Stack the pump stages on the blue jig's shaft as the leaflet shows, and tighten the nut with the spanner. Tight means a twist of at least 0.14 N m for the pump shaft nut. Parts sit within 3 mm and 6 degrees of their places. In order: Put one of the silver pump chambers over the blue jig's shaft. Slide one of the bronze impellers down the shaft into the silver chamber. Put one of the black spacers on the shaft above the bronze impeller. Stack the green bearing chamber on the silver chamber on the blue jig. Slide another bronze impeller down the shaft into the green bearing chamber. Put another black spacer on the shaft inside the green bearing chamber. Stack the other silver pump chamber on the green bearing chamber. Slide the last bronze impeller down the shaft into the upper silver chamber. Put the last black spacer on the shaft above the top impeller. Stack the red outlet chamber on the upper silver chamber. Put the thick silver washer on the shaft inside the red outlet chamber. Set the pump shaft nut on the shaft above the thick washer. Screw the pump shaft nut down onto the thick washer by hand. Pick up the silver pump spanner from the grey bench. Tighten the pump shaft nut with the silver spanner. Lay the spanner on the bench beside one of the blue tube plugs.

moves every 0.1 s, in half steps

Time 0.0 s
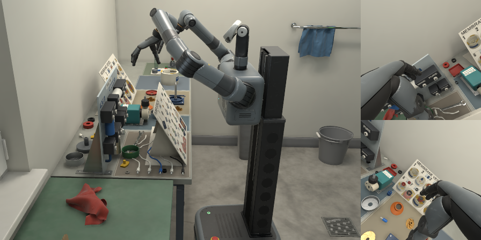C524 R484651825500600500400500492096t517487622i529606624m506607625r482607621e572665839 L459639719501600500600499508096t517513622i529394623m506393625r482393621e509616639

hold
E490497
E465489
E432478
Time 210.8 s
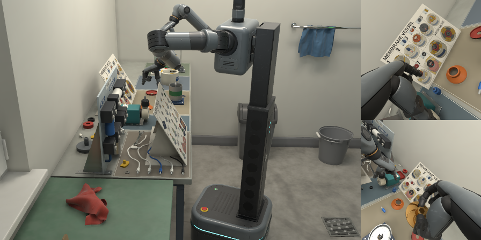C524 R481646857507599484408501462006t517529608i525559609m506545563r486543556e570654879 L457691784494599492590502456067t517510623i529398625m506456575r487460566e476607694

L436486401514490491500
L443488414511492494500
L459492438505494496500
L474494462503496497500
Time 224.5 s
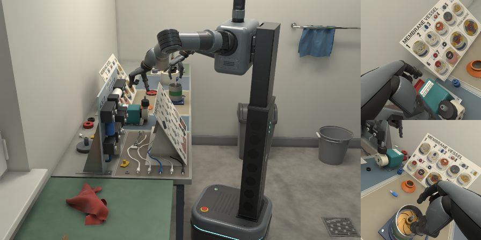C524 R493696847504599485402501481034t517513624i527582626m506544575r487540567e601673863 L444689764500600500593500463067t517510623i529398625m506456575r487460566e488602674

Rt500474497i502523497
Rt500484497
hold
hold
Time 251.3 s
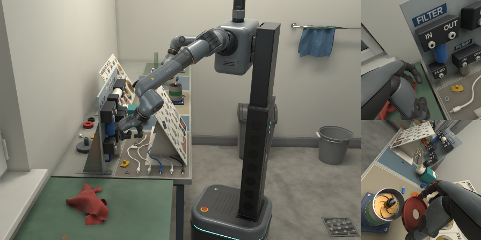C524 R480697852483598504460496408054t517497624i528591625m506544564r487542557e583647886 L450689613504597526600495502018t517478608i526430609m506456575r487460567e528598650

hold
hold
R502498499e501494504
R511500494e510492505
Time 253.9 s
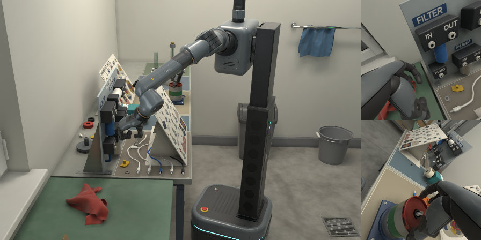C524 R493708845479598504460495408054t516497624i528590625m506545564r486543556e596647886 L450688613505597525600495502018t517478608i526430609m506456575r487460567e528598650

L495492493497498499500
L493490492496498499500
L492490490495498498500e491490505
L490488491494498496500e487488506
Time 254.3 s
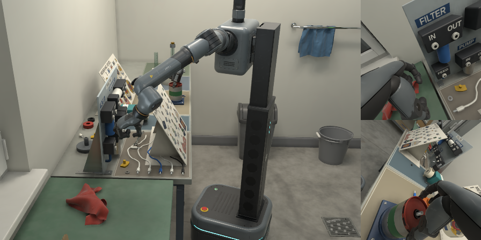C524 R493708845479598504460495408054t516497624i528590625m506545564r486543556e596647886 L449686611505597522600494503018t517478608i526430609m506456575r487460567e527597651

L486488490492498496500e489490506
L484488491492498496500e488490508
L483488493492496496500e487490506
Rt503515502 L482492496492496496500e487492505
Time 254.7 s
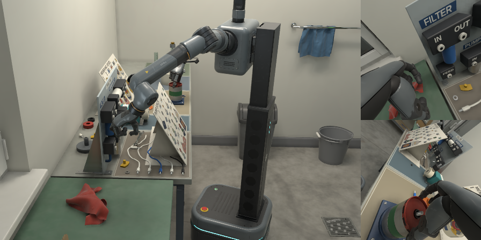C524 R493708845479598504460495408054t516497624i528590625m506545564r486543556e596647886 L446684608508598517599491506018t517478608i526430609m506456575r487460567e524594652

L480496498492498494500e483496506
L479500501492498494500e481498507
L480508505494498494500e483502506
L481512507494498496500e482504504
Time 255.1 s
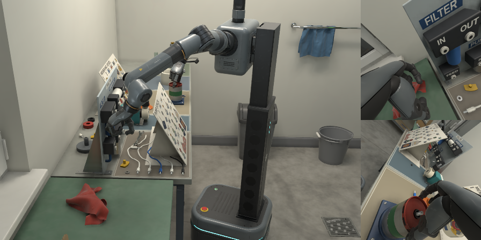C524 R493708845479598504460495408055t517497624i528590625m506545564r486543556e596647886 L443684608512599512599487508018t517478608i526430609m506456575r487460567e520594653

L480518509496496495500
L485526512496496495500
L488530513498496494500
L490536514498496494500e485516499
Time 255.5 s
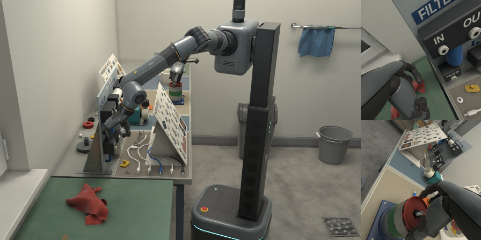C524 R493708845479598504460495408055t517497624i528590625m506545564r486543556e596647886 L439689611516598510598483511018t517478608i526430609m506456575r487460567e516596654

L494540515500496494500e491520499
L501548515500494494500e494524496
L505550513502494495500e495524498
L510546511502492495500e496522495
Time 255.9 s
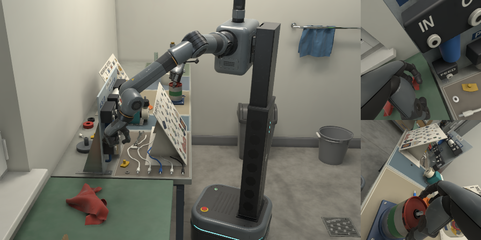C524 R493708845479598504460495408055t517497624i528590625m506545564r486543556e596647886 L439699614520597512597478515018t517478608i526430609m506456575r487460567e514601654

L511544509502492495500e502522495
L517544507503492497500e506522494
L520542502503490497500e511520494
L521538499503490497500e508520493
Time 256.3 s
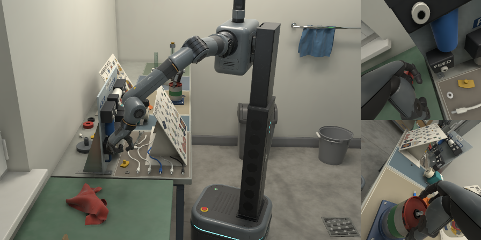C524 R493708845479598504460495408054t517497624i528590625m506545564r486543556e596647886 L443709615522596515595475521018t517478608i526430609m506456575r487460567e515606652

L523534498504490499500e510516492
L522530497504490499500e510516492
L521524495502490499500e512512492
L519522493502492499500e511512494
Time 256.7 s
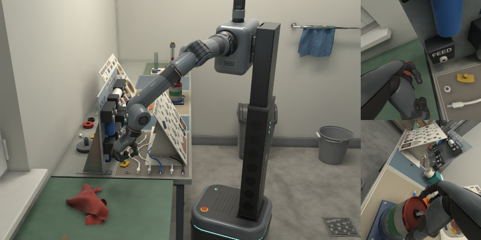C524 R493708845479598504460495408055t517497624i528590625m506545564r486543556e595647886 L447715615522596519593473527018t517478608i526430609m506456575r487460567e518609651

L519518493502492499500e513510494
L517514494502492499500e513508494
L515510495e508508493
L511508494500496500500
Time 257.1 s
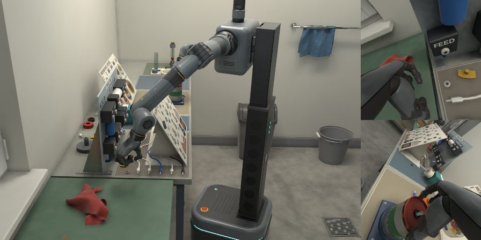C524 R493708845479598504460495408055t517497624i528590625m506545564r486543556e596647886 L451719613521595522591472532018t517478608i526430609m506456575r487460567e520611649

L507504495500496500500
L504502499
hold
hold
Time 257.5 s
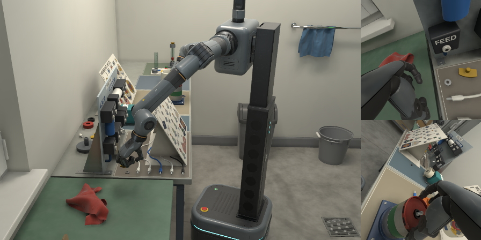C524 R493708845479598504460495408055t517497624i528590625m506545564r486543556e596647886 L452719612521595522590473533018t517478608i526430609m506456575r487460567e520611649

Rt501515502
Rt500507501i499493500 L496506506501504504500
R501502502501498502500t500499500i500501500 L491514511504510511500
L486526520507516519500
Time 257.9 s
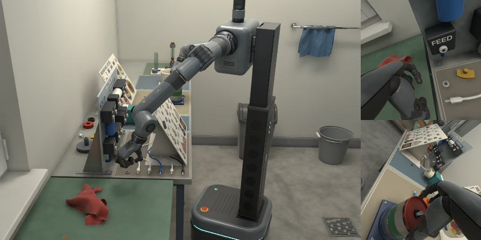C524 R493708845479598504461495408057t516495624i528592625m506545564r486543556e596647886 L451721614517596523593477528018t517478608i526430609m506456575r487460567e521613649

R501500502500500500500t501498500i500501500 L482536527508520523500e530560490
Rt501498500i500502500 L483540531509522525500e543580489
R500496500t500497499i500503500 L485542531509520525500
R499488498t500495499i501510500m500499505r500498504 L486540532507514519500
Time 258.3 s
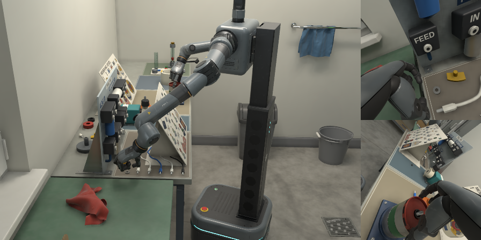C524 R493708845479598504461495408060t517493624i528594625m506545564r486543556e596647886 L447729620505596527599491514018t517478608i526430609m506456575r487460567e528628647

R496478495m500498507r500499505 L486536534504508511500
R496472482500502500500m500498507r500499505 L489530529502504506500
R494470464t500500501m500500506r500499506 L493524523
R491476437499508498500m500501504r500499505 L498512513
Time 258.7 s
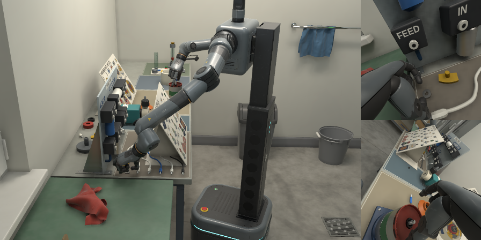C524 R492701840479598505459495409067t517489622i529603624m506543572r487541564e595646886 L445736627501596529599496509018t517478608i526430609m506456575r487460567e528636649

R490482415499514496500t500507501i499495500m500501504r500499504
R486488399496520495500t500513501i499490501
R482494388496526495500i499487498m500500501r500500501
R482496381496532495500i499488494
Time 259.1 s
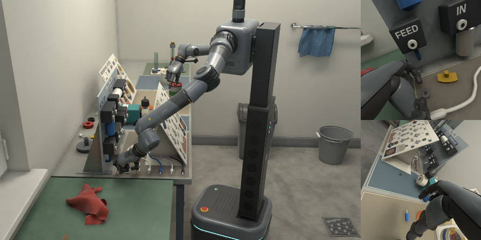C524 R489700817484599506444496417049t517502626i528590624m506544575r487540566e587656881 L445736627501596529599497510018t517478608i526430609m506456575r487460567e528636649

R483496379495536493500i499488489
R483498377494538494500t500501496i499488486
R481502378494538494500t500506492i499490490
R482512381494538494500t500512484i499490494
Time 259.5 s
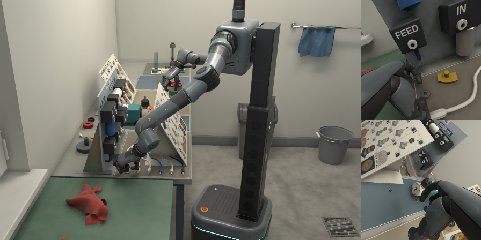C524 R486700790491600504423496437036t517507620i527575610m506544575r487540566e575672864 L445736627501596529599496510018t517478608i526430609m506456575r487460567e528635649

R483524383492540496500t500511486i499491499
R485544391492538496500t500509491i499495500 L500500500
R487564403492536496500t500509497i499495500
R490584423493532498500t500506499
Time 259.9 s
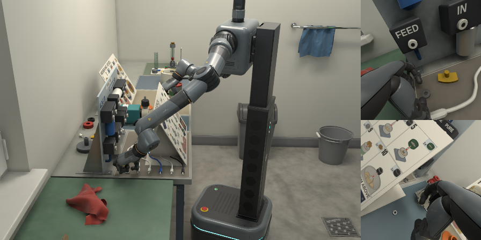C524 R483711767495600501408496461019t517520608i526567609m506544575r487540566e569683841 L445736627501596529599496510018t517478608i526430609m506456575r487460567e528636649

R493598443495526498500
R496602465496518499500t500502500
R499594484496512499500t500503500
R501570496t500503500
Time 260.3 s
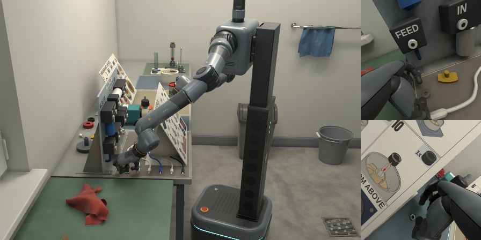C524 R482731760497600498404497473014t517524608i526566609m506544575r487540566e572686830 L445736627501596529599496510018t517478608i526430609m506456575r487460567e528636649

R500546500500502500500t500500499i500499500
R501522502t500502499i500496499m500500498r500500499
R501508502t500502500i500501500m500500499r500500501
Ri500501500m500500501
